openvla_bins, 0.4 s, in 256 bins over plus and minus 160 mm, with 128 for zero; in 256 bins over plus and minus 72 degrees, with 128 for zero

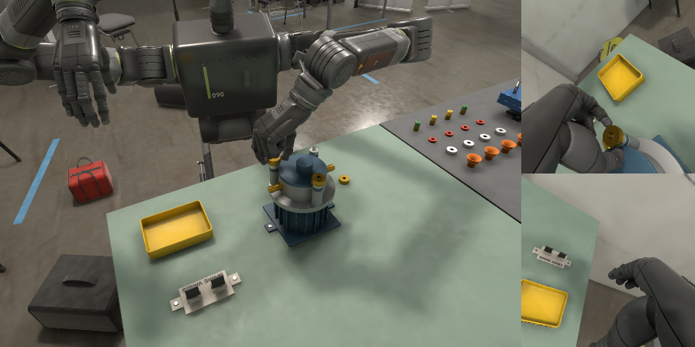R -284 -132 621, 5 76 65, 17 64 -75, 96, tips 15 -12 123, 21 106 124, 4 106 125, -13 107 122, -28 104 102. L 28 -35 714, 5 76 65, 96 -22 17, 18, tips 14 -23 124, 15 -69 125, 7 -44 66, -10 -41 58, -22 -40 52. Base. Camera 1417, -5 -76 -65

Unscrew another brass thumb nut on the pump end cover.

128 128 128 128 128 128 255 128 128 128 128 128 128 128 128 128 128 128 128 128 128 128 128 128 128 128 129 130 52 129 128 128 128 126 128 128 128 131 128 129 132 128 128 132 128 128 128
